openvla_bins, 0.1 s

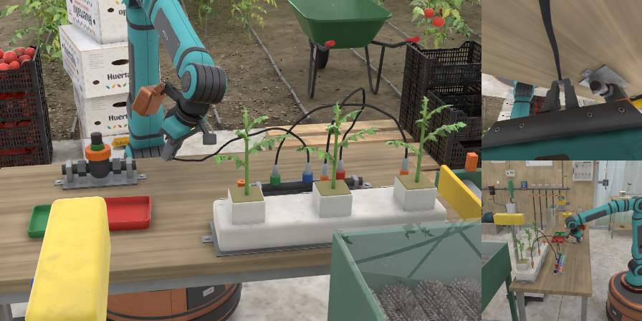R -172 -16 1567, -41 68 61, -55 35 -76, 11. Camera 705, -1 -90 -43

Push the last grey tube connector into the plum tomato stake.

138 133 112 115 134 113 0
